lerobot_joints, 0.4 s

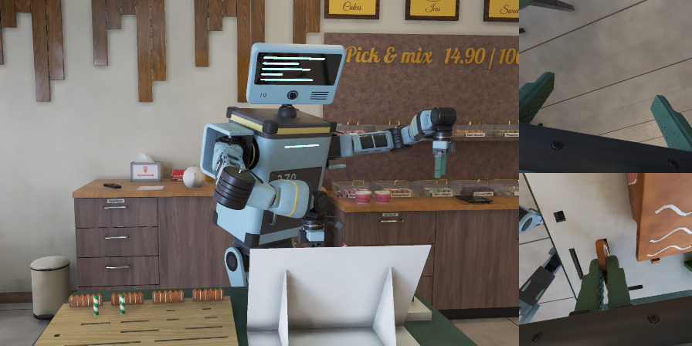R joints 91 39 -104 128 -112 79 38, 309 -137 893, 0 0 -100, 82 -58 0, 7. L joints 111 72 -78 102 97 -108 52, 415 431 1151, 0 -1 -100, -35 94 0, 110. Torso joints 494. Base. Camera 1323 -1241 1367, -75 65 -12, 66 76 0
{"right_j1.pos": 90.7, "right_j2.pos": 38.9, "right_j3.pos": -104.0, "right_j4.pos": 128.2, "right_j5.pos": -111.8, "right_j6.pos": 79.3, "right_j7.pos": 38.0, "right_grip.pos": 6, "left_j1.pos": 110.7, "left_j2.pos": 72.1, "left_j3.pos": -77.7, "left_j4.pos": 102.4, "left_j5.pos": 97.1, "left_j6.pos": -108.4, "left_j7.pos": 52.4, "left_grip.pos": 100, "t1.pos": 493.6, "forward.pos": 0.0, "left.pos": 0.0, "turn_left.pos": 0.0}

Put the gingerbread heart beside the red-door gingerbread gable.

{"right_j1.pos": 89.7, "right_j2.pos": 38.7, "right_j3.pos": -104.6, "right_j4.pos": 127.4, "right_j5.pos": -113.0, "right_j6.pos": 78.6, "right_j7.pos": 37.8, "right_grip.pos": 7, "left_j1.pos": 110.7, "left_j2.pos": 72.1, "left_j3.pos": -77.7, "left_j4.pos": 102.4, "left_j5.pos": 97.1, "left_j6.pos": -108.4, "left_j7.pos": 52.4, "left_grip.pos": 100, "t1.pos": 493.6, "forward.pos": -0.1, "left.pos": -0.1, "turn_left.pos": 0.0}
